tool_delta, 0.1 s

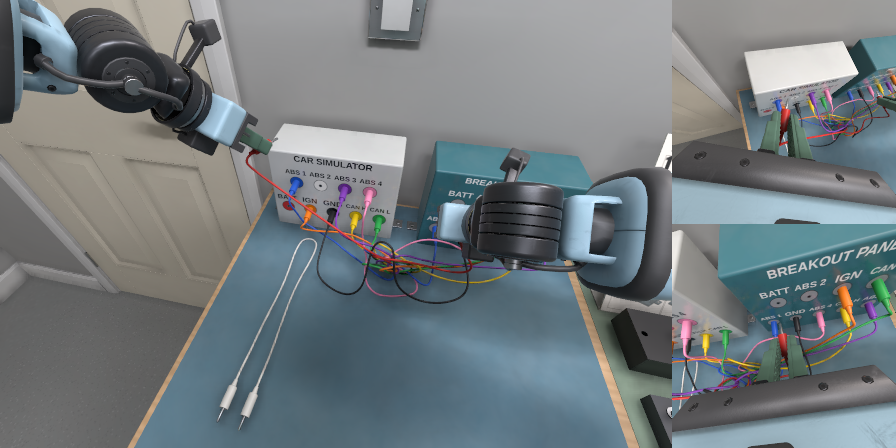R 205 380 358, 12 74 66, 98 0 -18, 11. L -118 264 427, 42 74 52, 78 0 -63, 11. Base. Head 0 46. Camera 515, 0 72 70, 100 0 0

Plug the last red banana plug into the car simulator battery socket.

R504500507497500503489 L500497511512500487489 B500500500
